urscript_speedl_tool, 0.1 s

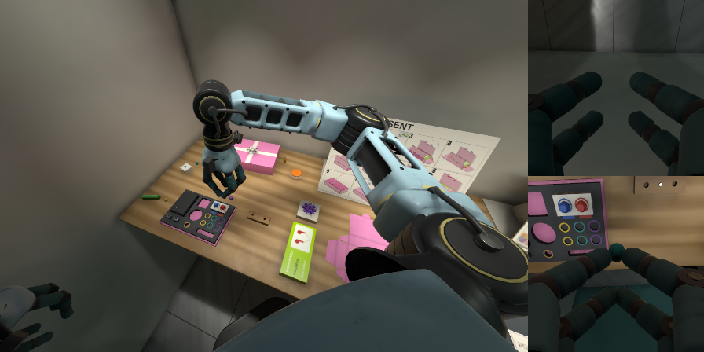R -101 373 281, -4 99 -14, 92 -2 -39, 7, tips 19 -11 131, 19 12 131, -19 6 130, -19 -6 130. L -425 452 14, 0 100 0, -35 0 -94, 20, tips 19 18 130, 19 -19 131, -19 -19 131, -19 19 131. Base. Head -29 49. Camera 561, 0 75 66, 100 0 0

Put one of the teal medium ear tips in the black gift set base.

speedl(in_tool([-0.037, -0.117, 0.238, 0.00, 0.00, 0.00]), a=5) # right
rq_move(255) # right
set_thumb([0.000, 0.000, 0.000]) # right
set_index([0.000, 0.000, 0.000]) # right
set_middle([0.000, 0.000, 0.000]) # right
set_ring([0.000, 0.000, 0.000]) # right
speedl(in_tool([0.000, 0.000, 0.000, 0.00, 0.00, 0.00]), a=5) # left
rq_move(208) # left
set_thumb([0.000, 0.000, 0.000]) # left
set_index([0.000, 0.000, 0.000]) # left
set_middle([0.000, 0.000, 0.000]) # left
set_ring([0.000, 0.000, 0.000]) # left
set_base([0.000, 0.000, 0.00])
set_head([0.00, 0.00])
